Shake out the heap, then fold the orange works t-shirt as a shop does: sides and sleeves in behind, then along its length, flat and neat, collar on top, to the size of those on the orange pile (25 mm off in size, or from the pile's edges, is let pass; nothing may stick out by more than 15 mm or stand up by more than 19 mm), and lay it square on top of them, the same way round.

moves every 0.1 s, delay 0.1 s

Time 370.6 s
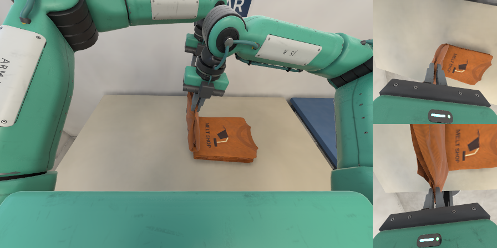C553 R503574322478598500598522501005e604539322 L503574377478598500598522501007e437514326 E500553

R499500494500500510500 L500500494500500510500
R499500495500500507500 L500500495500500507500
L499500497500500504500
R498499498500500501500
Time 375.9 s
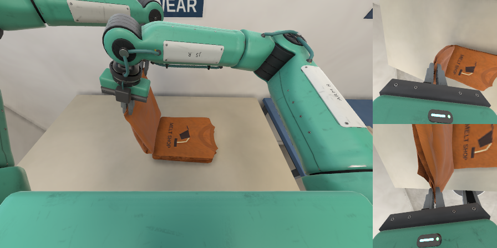C553 R447575320466594499594534501005e556538333 L448575375466594500594534501007e397509315 E500553

R484499499 L485499499e491500495 B500483500
R485499498 L485499499e492500496 B500483500
R486498497 L485498498e492501496 B501484500
R486499499 L486498499 B500484500
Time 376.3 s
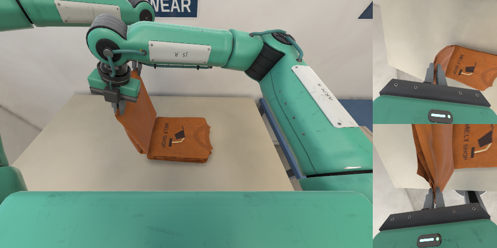C553 R440575320466594499594534501005e549537333 L441575375466594500594534501007e392509313 E500553

R486499499 L486499499 B500484500
R487498499 L487498499 B500485500
R487498498 L488498498 B500486500
R487499499 L487499499 B500486500
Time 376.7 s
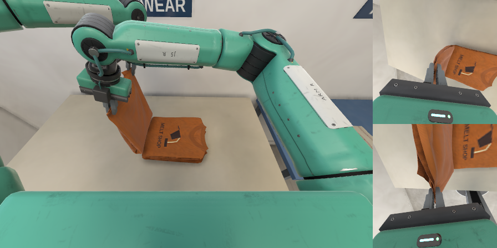C553 R434575320466594499594534501005e543537332 L435575375466594500594534501007e388509311 E500553

R488499499 L487499499 B500486500
R489499498 L489499499 B500487500
R490499499 L490498499 B500488500
R490499498 L490498498 B500488500
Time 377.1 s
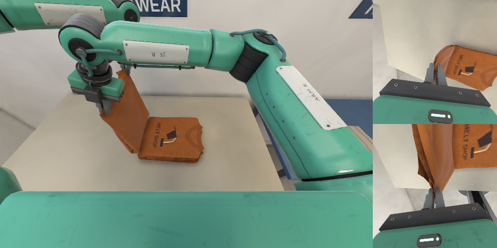C553 R429575320466594499594534501005e538537331 L429575375466594499594534501007e384510309 E500553

R490498499 L490498498e496500497 B500489500
R491498499 L491499499e496500497 B500490500
R492498498 L492499499e496501498 B500491500
R492499498 L492499499 B500491500
